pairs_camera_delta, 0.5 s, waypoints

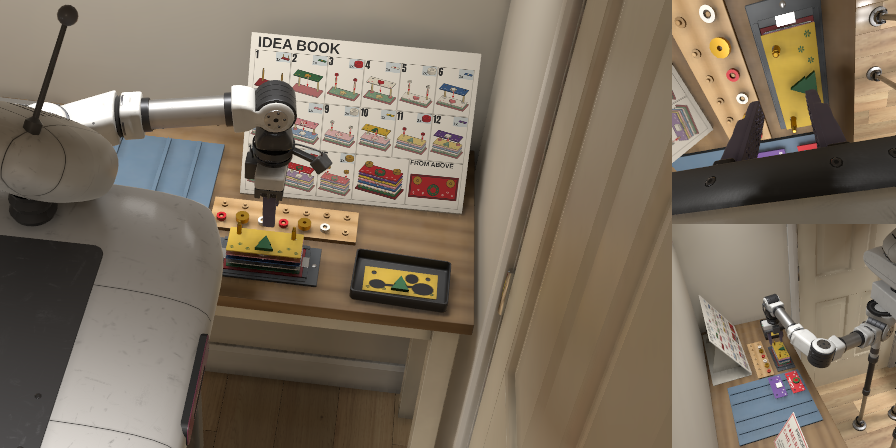R -112 -25 1923, -7 72 69, -8 68 -73, 43. Base. Camera 1434, 7 -72 -69

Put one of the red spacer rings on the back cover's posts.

position x=+20 y=-16 z=+79 rotation rx=+0.1 ry=+0.0 rz=+0.0 grip=-15 | base forward=+0 left=+0 turn_left=+0.0
